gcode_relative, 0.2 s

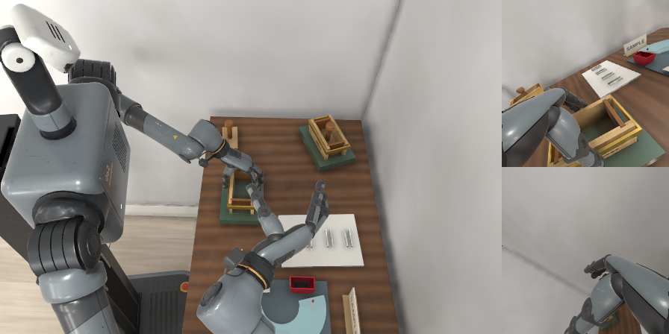R 467 -194 1443, 5 100 3, 99 -5 -10, 96, tips 17 -13 122, 29 106 123, 6 107 125, -18 107 121. L 416 170 944, 1 -22 -97, -99 12 -4, 90, tips 17 6 123, 29 -101 125, 6 -101 125, -14 -43 56. Camera 364 -571 2024, 7 60 -80, 99 -11 0

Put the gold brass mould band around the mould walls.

T2 G91 G1 X0.0 Y0.5 Z13.2 A0.0 B0.0 C0.0 S91.8
T2 M100 (thumb) -0.2 4.6 -0.9
T2 M100 (index) 0.1 -2.7 -1.3
T2 M100 (middle) 0.0 -3.6 -0.1
